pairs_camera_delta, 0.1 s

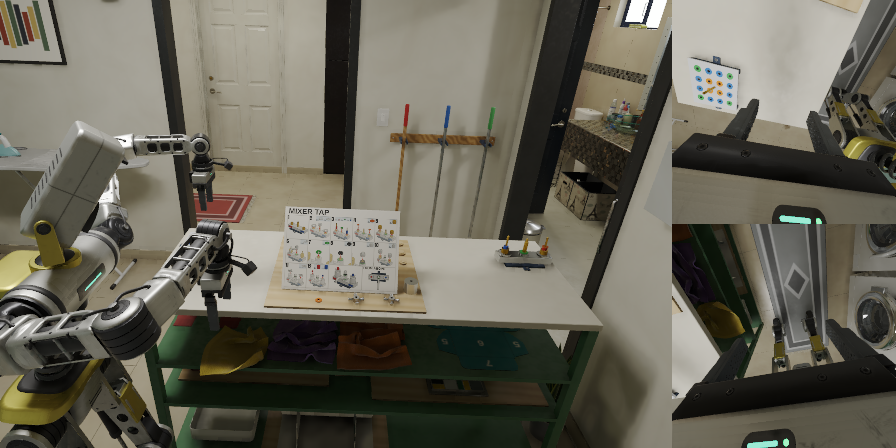R -281 208 1062, -3 90 44, -1 44 -90, 110. L -449 -74 1512, -3 90 44, -1 44 -90, 67. Base. Camera 927, 3 -90 -44

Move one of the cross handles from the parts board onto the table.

R: position x=+0 y=+0 z=+0 | L: position x=-1 y=+13 z=+7 rotation rx=+0.3 ry=-9.9 rz=-4.9
